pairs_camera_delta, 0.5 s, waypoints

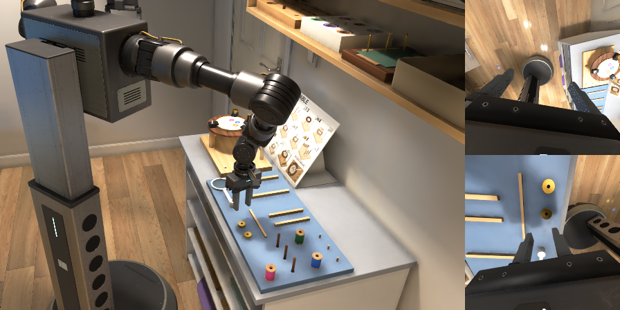R 31 162 1404, -5 87 49, -82 25 -51, 38. L -431 -508 1699, -5 86 50, 99 11 -9, 110. Base. Camera 930, 5 -86 -50

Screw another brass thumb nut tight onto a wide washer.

R: position x=+1 y=+20 z=-24 rotation rx=+0.7 ry=-12.1 rz=-7.0 | L: position x=+0 y=+0 z=+0 | base forward=+0 left=+0 turn_left=+0.0
